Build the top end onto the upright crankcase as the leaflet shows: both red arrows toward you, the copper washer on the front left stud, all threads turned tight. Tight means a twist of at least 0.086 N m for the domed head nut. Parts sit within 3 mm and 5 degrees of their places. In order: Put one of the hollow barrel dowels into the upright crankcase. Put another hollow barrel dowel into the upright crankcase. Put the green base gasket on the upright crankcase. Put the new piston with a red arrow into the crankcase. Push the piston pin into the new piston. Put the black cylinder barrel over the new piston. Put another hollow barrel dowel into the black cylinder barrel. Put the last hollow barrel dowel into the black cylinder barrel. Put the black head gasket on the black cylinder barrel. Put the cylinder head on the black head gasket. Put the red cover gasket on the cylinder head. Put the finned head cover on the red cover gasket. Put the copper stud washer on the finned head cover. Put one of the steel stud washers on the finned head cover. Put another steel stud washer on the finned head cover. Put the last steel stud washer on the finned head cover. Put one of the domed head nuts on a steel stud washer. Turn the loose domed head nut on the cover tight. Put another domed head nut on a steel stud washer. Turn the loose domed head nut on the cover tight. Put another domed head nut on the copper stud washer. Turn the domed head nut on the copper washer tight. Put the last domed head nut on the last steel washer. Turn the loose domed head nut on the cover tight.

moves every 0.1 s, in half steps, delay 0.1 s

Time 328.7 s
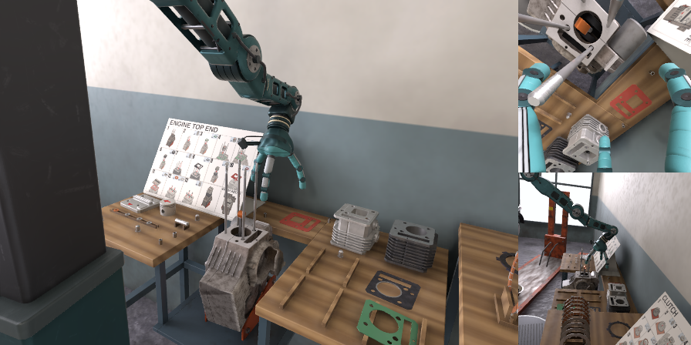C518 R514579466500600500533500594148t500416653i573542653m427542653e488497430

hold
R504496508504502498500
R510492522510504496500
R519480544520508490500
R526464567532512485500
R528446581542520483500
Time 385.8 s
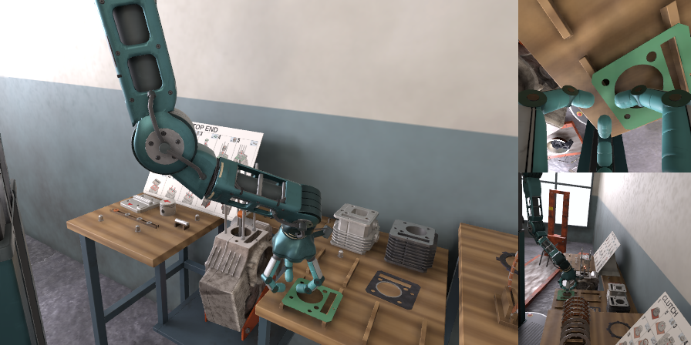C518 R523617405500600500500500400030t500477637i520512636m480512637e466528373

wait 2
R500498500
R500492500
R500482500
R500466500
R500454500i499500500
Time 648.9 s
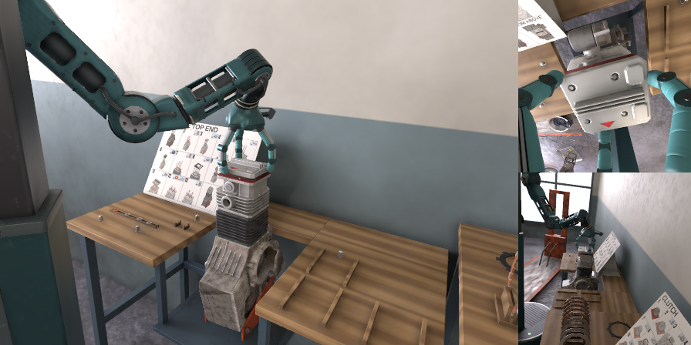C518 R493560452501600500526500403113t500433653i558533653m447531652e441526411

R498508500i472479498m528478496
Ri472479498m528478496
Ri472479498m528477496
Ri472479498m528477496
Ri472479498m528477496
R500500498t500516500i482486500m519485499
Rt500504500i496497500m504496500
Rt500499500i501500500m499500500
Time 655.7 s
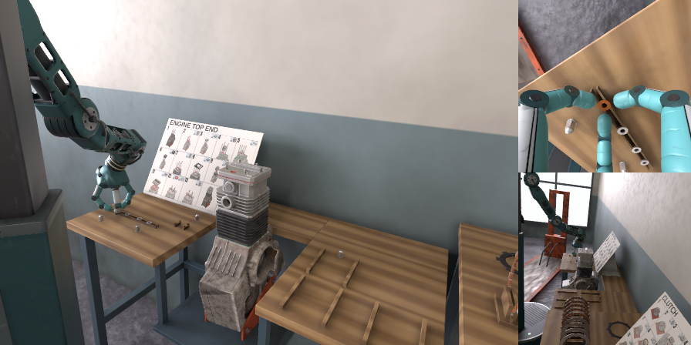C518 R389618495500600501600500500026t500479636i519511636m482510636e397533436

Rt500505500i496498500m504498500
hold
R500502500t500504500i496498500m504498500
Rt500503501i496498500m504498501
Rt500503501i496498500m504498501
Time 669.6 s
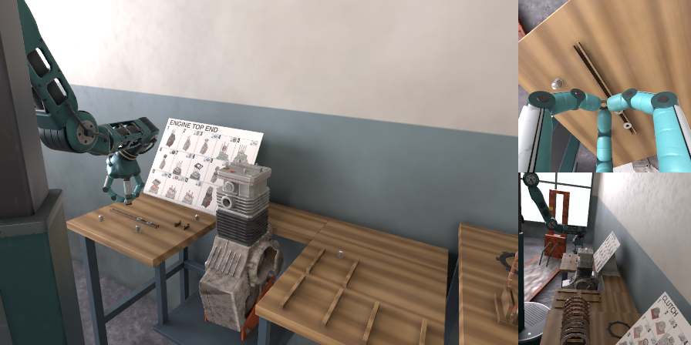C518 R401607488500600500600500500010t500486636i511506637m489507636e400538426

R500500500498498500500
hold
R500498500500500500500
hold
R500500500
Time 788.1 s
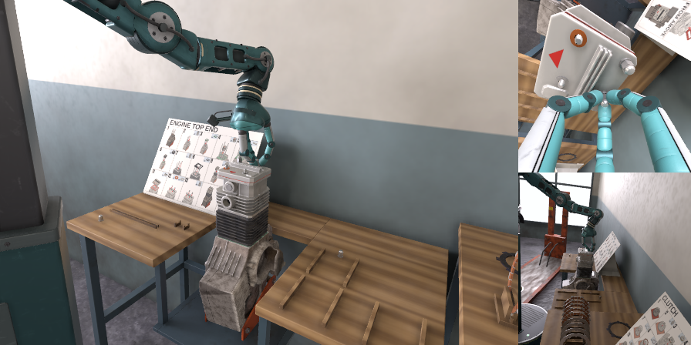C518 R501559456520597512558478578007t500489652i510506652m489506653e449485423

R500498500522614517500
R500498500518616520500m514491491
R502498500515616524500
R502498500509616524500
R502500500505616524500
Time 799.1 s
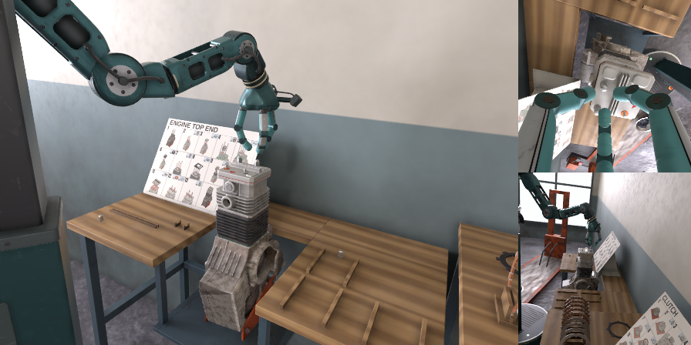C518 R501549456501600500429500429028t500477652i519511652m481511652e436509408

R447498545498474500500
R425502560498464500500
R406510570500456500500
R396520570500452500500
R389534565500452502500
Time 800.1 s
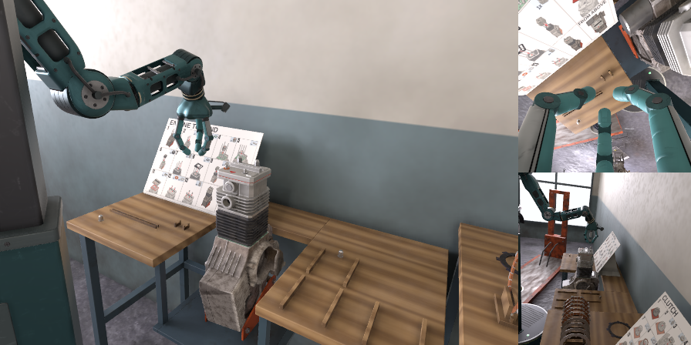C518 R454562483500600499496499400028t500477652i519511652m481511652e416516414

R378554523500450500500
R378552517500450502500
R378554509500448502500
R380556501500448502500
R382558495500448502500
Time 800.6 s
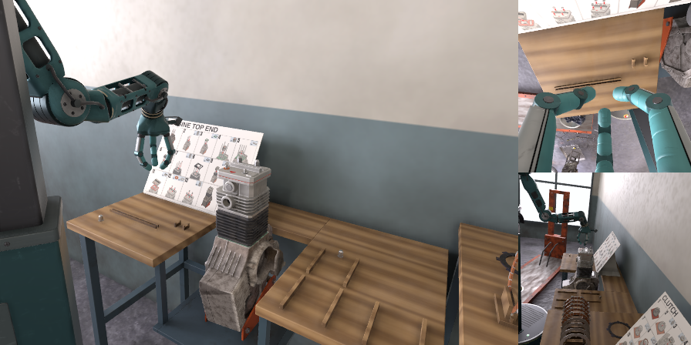C518 R422576488501600499541499409028t500477652i519511652m481511652e405520412

R384564489500450502500
R390570483502450502500
R397578476502452502500
R411578476500458502500
R425574476500464502500
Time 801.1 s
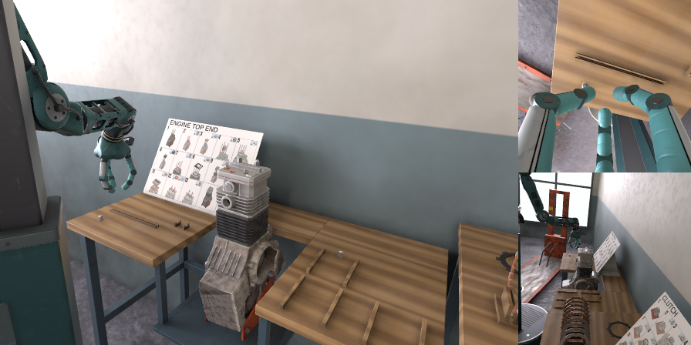C518 R394594484501600500577499436028t500477652i519511652m481511652e396523409

R448556481500474500500
R468536485500484500500
R486516492502492502500
hold
R500500500
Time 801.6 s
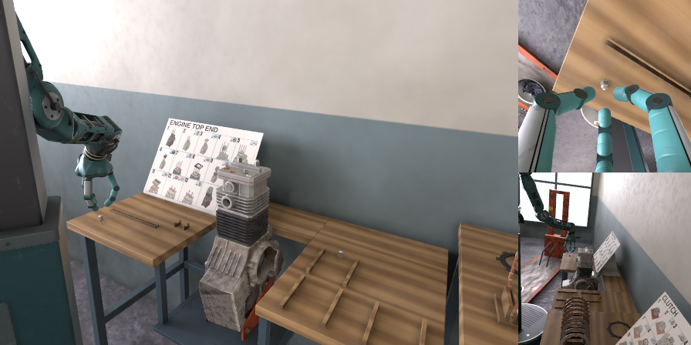C518 R383605480500600500587500450028t500477652i519511652m481511652e392523410

hold
hold
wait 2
R502498502
hold
R502500500
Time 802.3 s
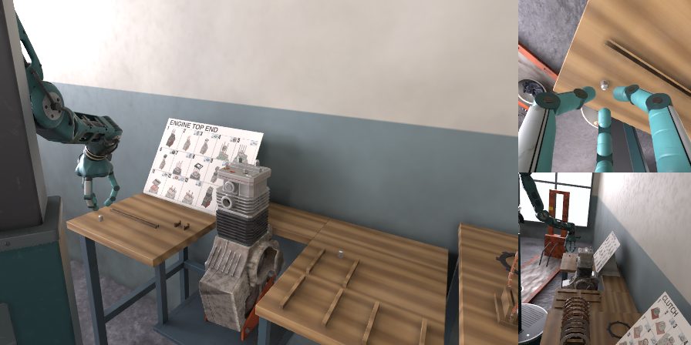C518 R384605480500600500587500450028t500477652i519511652m481511652e393523410

hold
hold
R498508500
R498520500
R498532502
R500538502
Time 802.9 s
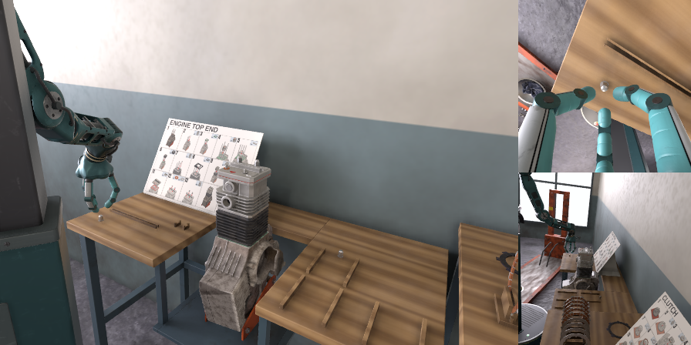C518 R384607480500600500587500450028t500477652i519511652m481511652e393522411

R500538500
R500532500
R500522500
R500512500
R500504500
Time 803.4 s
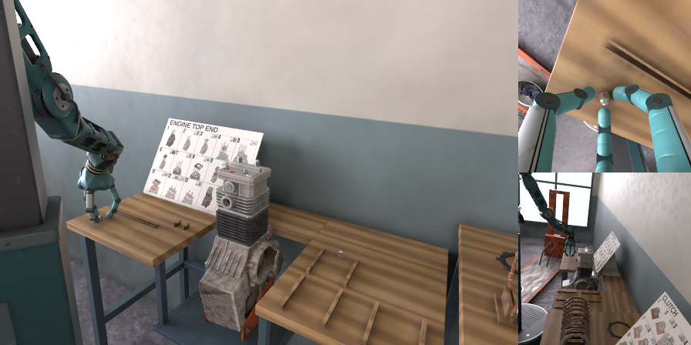C518 R383616480500600500587500450028t500477652i519511652m481511652e393519418

hold
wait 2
Rt500502500i498499500m502499500
Rt500504500i497498500m504498500
Ri496498500
Rt500504500i496498500m504498500
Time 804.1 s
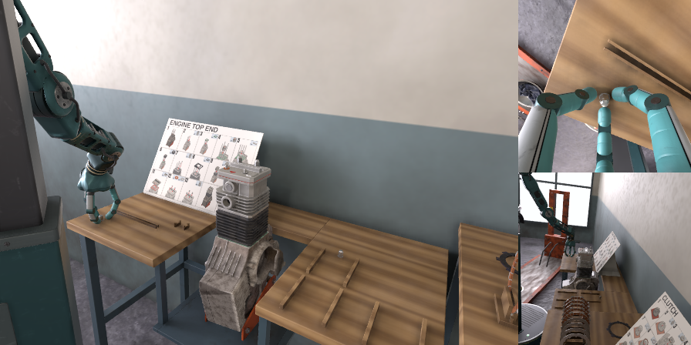C518 R383616480500600500587500450023t500480652i517510652m483510652e393518419

R500502500t500504500i496498500m504498500
Rt500504500i496498500m504498500
Rt500504500i496498500m504498500
Rt500504500i496498500m504498500
Rt500504500i496498500m504498500
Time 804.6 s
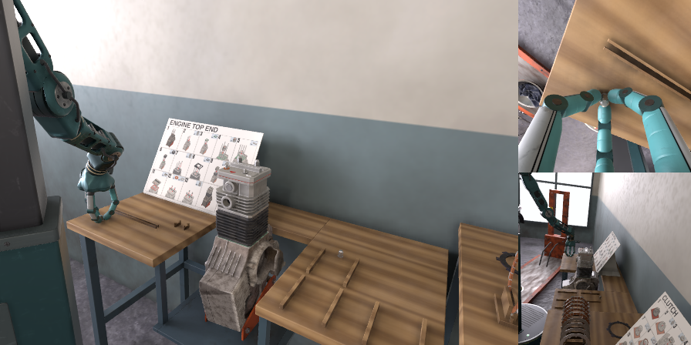C518 R384616480500600500587500450011t500486652i512507652m488507652e393518419

Rt500501499i499499499m502499499
Rt500503498i495497497m506497497
R500502500498500500500t500507496i491495494m509495494
Rt500508496i490494494m510494494
hold
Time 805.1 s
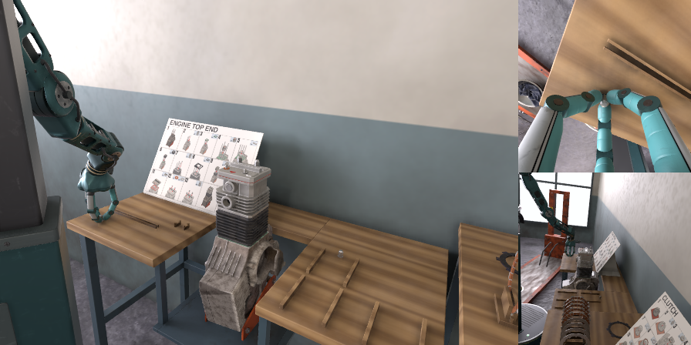C518 R384616480500600499587500450008t500487652i510506652m490506652e394518419

hold
R500498500
R500494500
R498484502
R498474502
R498462500
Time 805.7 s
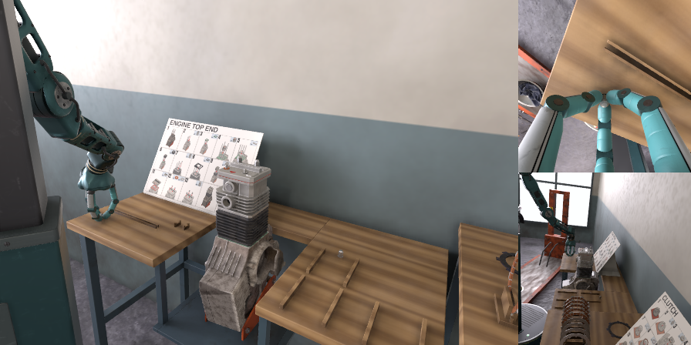C518 R384615480500600499587500450008t500488651i510506652m490506652e393519418

R500456498
R502462498
R502474498
R500486500
hold
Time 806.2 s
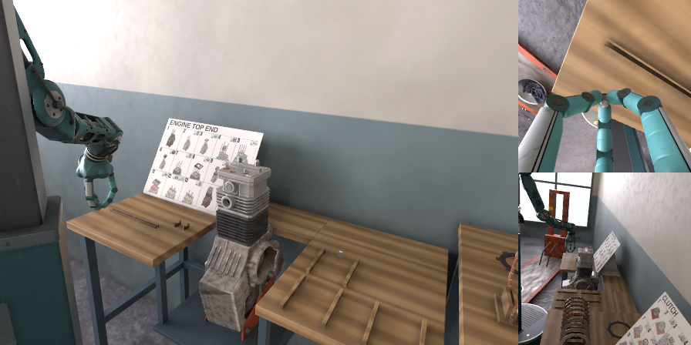C518 R384606480500600500587500450008t500488651i510506652m490506652e393522411

hold
hold
R498500496500492498500
R498500488500482498500
R494502480500466498500
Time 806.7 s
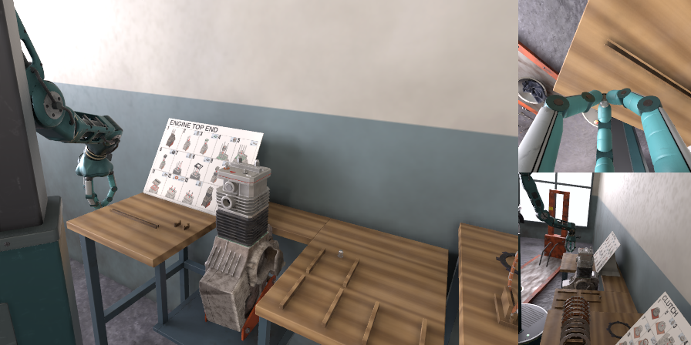C518 R383605480500600499588499452008t500488651i510506652m490506652e393522411

R491502472500452500500
R491500466500440500500
R495500462500434500500
R499500460498432500500
R503500460498432500500
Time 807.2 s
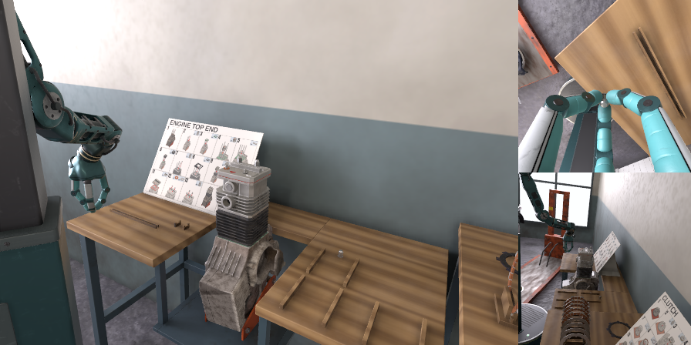C518 R382605473502600500600498494008t500488651i510506652m490506652e392523410

R509500462498432500500
R513500462498432500500
R517498466498432500500
R521500468500432500500
R525500469500432500500
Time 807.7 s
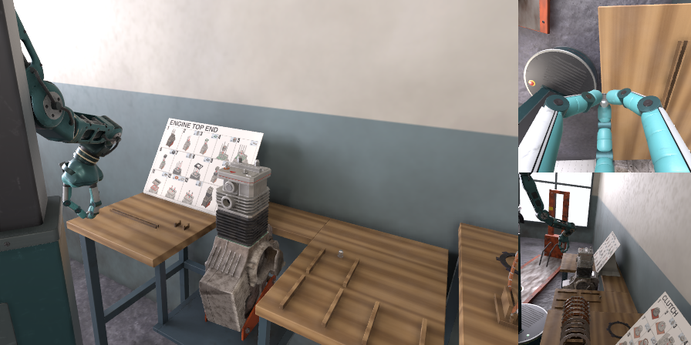C518 R384605462501600500585499553008t500488651i510506652m490506652e393522411

R529500471498432500500
R532500479500432500500
R534500485500434498500
R538502491502434498500
R538500495502432498500
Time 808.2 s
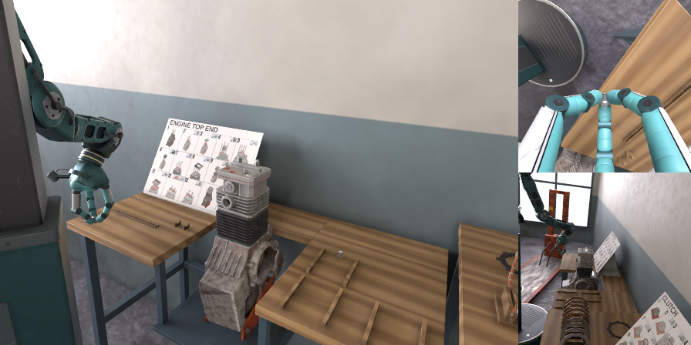C518 R392605456501600502539498592008t500488651i510506652m490506652e393522411

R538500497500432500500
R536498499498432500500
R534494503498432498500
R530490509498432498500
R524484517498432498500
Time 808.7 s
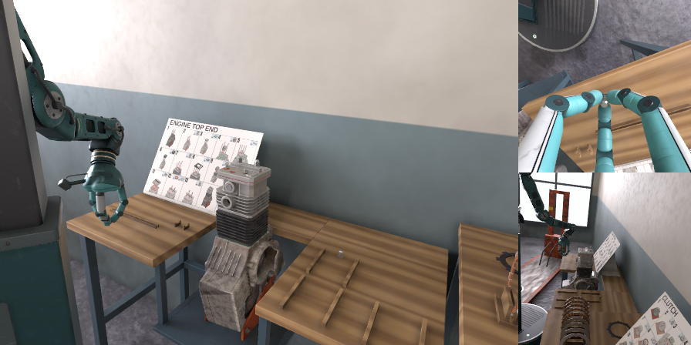C518 R402605456500600502479498598008t500488651i510506652m490506652e393522411

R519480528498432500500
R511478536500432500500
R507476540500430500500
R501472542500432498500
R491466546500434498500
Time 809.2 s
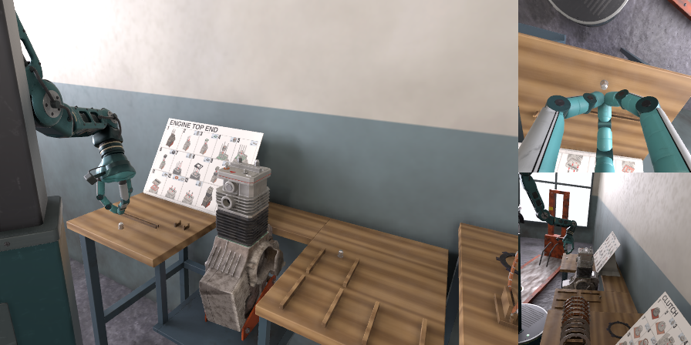C518 R407600463499600500426499568000t500491650i507504650m493504650e391522412

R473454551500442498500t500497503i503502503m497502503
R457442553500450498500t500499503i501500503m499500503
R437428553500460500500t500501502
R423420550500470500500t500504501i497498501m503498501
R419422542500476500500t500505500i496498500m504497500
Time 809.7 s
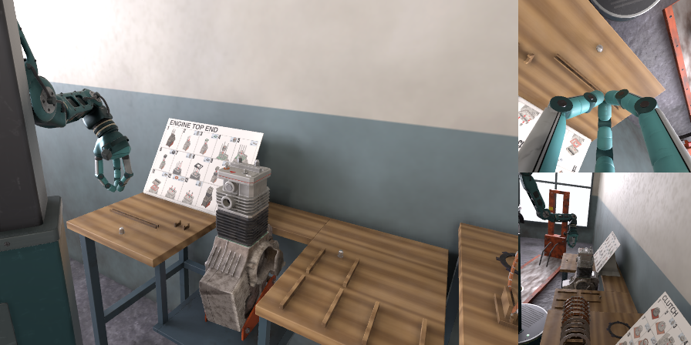C518 R399586476500600500403500524003t500490653i508505653m492505653e386520415

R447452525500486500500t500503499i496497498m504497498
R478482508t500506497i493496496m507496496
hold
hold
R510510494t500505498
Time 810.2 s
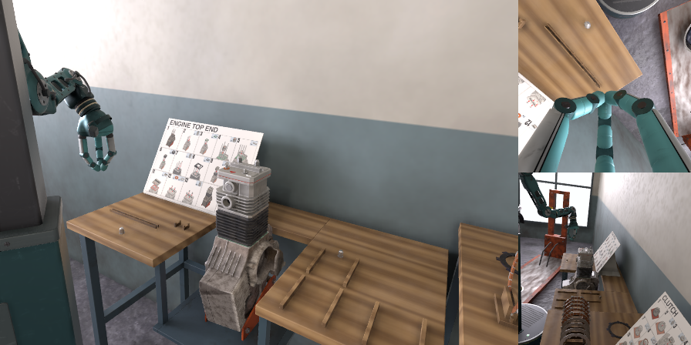C518 R387576482501600500401501513000t500492653i507504653m493504653e381518419

R520524488t500500499i499499498m501499498
R535544475500502500500t500491499i507504499m493504499
R547560465t500486499i512507499m488507499
R559576453500504500500
R563584447
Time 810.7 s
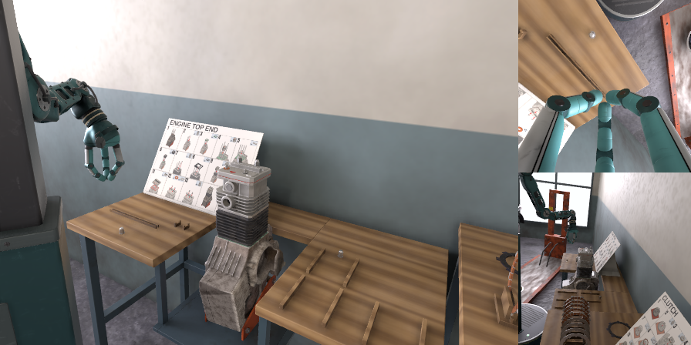C518 R394584477501600500401501514012t500485652i512507652m488507652e384521415

R557582445500504500500
R547572449502504500500
R533552463
R521534476500502500500
R510516490
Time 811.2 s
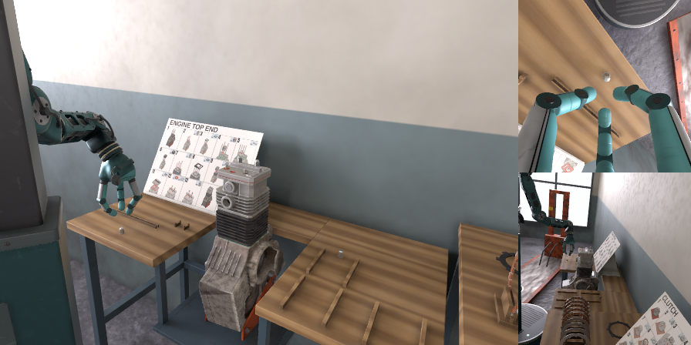C518 R407603464500600500401500517027t500478652i519511652m481511652e389525405

hold
hold
hold
R496508498
R494518496
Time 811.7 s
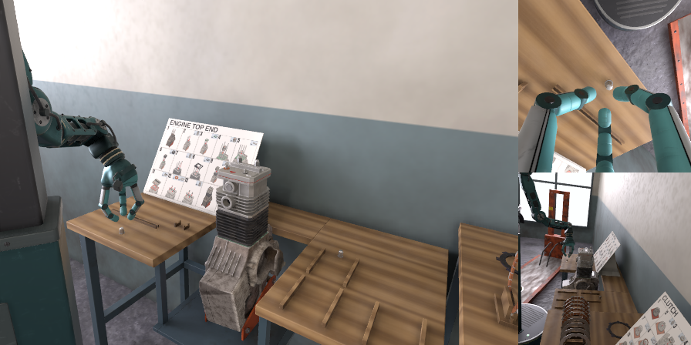C518 R408605463500600500402500518027t500478652i519511652m481511652e390525404

R492530496
R492536496
R494538498
R498532500
R500522500
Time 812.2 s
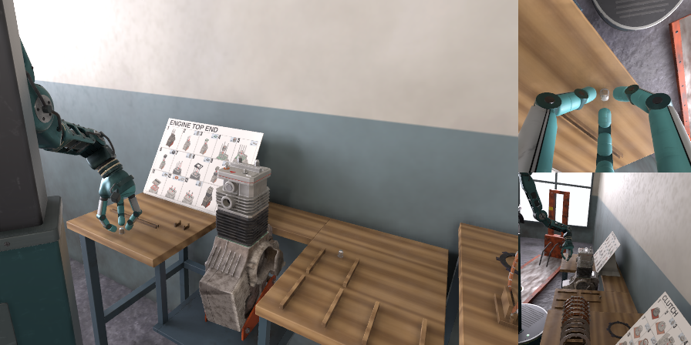C518 R407614462500600500402500518027t500478652i519511652m481511652e389524407

R500512500
R500506500
hold
hold
Rt500502500i498499500m502499500
Rt500504500i497498500m503498500
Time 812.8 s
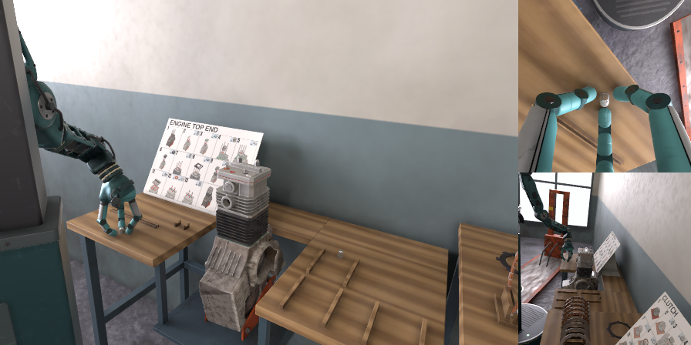C518 R407616462500600500402500518027t500478652i519511652m481511652e389523410

Rt500504500
Rt500504500i496498500m504498500
Rt500504500i496498500m504498500
Rt500504500
Rt500504500i496498500m504498500
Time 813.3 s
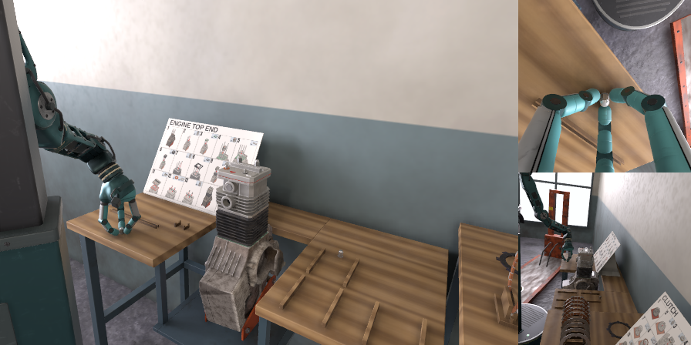C518 R407616462500600500402500518015t500485652i514508652m486508652e389523410

Rt500504500i496498500m504498500
Rt500504500i496498500m504498500
Rt500501499i498499499m502499499
Rt500504497i494497496m506497496
Rt500507496i490494494m510494494
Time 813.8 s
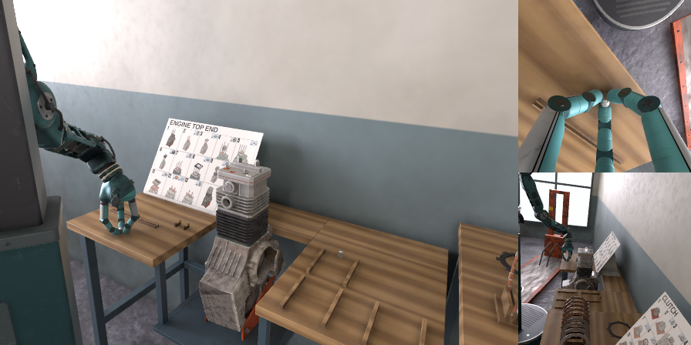C518 R407616462500600500402500518010t500487652i512507653m488507653e389523410

R500500500t500508496i490494494m510494494
hold
hold
R500496500
R500492500
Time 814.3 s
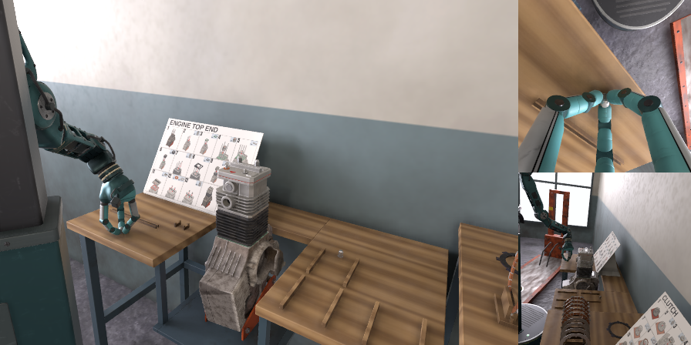C518 R407616462500600500402500518008t500488652i511506652m489506652e389523410

R500484500
R500474500
R500462500
R500458500
R500464498
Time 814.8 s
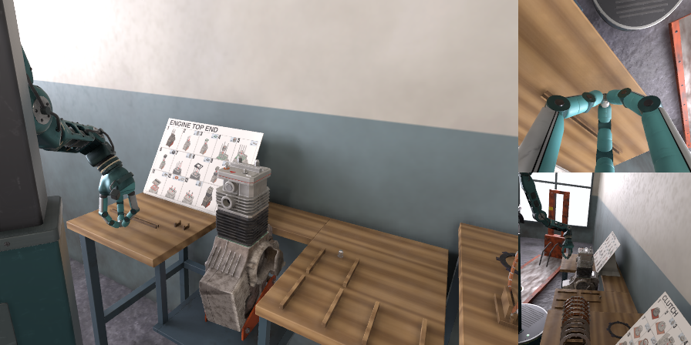C518 R407609462500600500402500518008t500488652i511506652m489506652e389524406

R500474498
R500486500
hold
hold
hold
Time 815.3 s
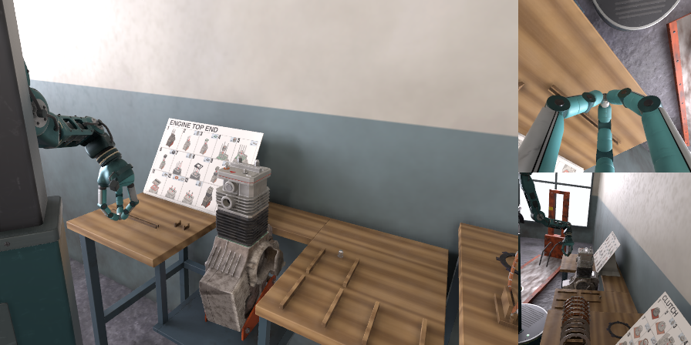C518 R407605462500600500402500518008t500488652i511506652m489506652e389525403

R500490500
R500480500
R500476500
R500478498
R500486498
hold
